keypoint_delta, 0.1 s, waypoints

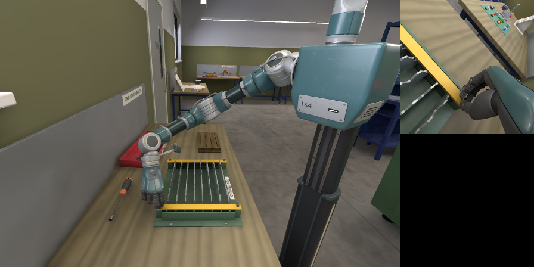R -142 494 528, -2 100 2, 29 2 -96, 0, tips 15 39 124, 23 54 125, 6 53 125, -9 40 62, -21 39 56. Base. Camera 553, 1 38 93, 100 -2 0

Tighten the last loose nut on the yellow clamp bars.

R499500500506500499496500498t502514495i498494498m500493496r500500499l501501499 B500499500
